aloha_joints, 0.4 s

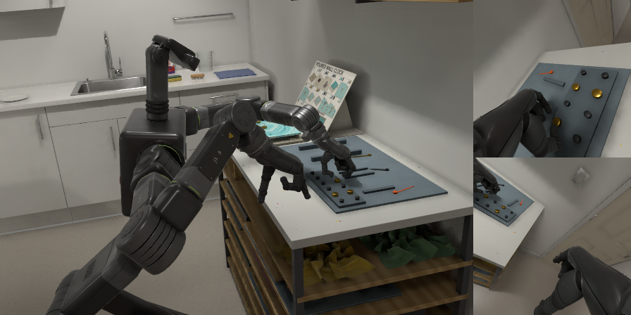R joints 129 91 -82 135 92 -92 44, 340 -339 185, 0 1 -100, 100 0 0, 65, tips 15 -9 124, 15 99 126, 7 44 74, -10 40 66, -21 39 60. L joints 94 32 -85 94 62 -66 45, 586 65 33, 0 0 -100, -93 37 0, 13, tips 17 -27 106, 17 -67 107, 6 -43 74, -10 -40 66, -21 -39 60. Torso joints 208. Base. Camera 181 -1267 645, 5 93 -36, 99 -9 -7
[1.642, 0.550, -1.477, 1.645, 1.082, -1.157, 0.794, 0.14, 0.017, -0.027, 0.106, 0.017, -0.067, 0.107, 0.006, -0.043, 0.074, -0.010, -0.040, 0.066, -0.021, -0.039, 0.060, 2.258, 1.582, -1.432, 2.354, 1.614, -1.606, 0.776, 0.68, 0.015, -0.009, 0.124, 0.015, 0.099, 0.126, 0.007, 0.044, 0.074, -0.010, 0.040, 0.066, -0.021, 0.039, 0.060, 0.208, 0.000, 0.000, 0.000]

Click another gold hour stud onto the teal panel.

[1.606, 0.549, -1.488, 1.640, 1.045, -1.129, 0.802, 0.13, 0.017, -0.027, 0.106, 0.017, -0.067, 0.107, 0.006, -0.043, 0.073, -0.010, -0.040, 0.066, -0.021, -0.040, 0.060, 2.258, 1.583, -1.431, 2.354, 1.614, -1.606, 0.776, 0.67, 0.015, -0.009, 0.124, 0.015, 0.103, 0.125, 0.007, 0.044, 0.074, -0.010, 0.040, 0.065, -0.021, 0.039, 0.060, 0.208, 0.000, 0.000, 0.000]
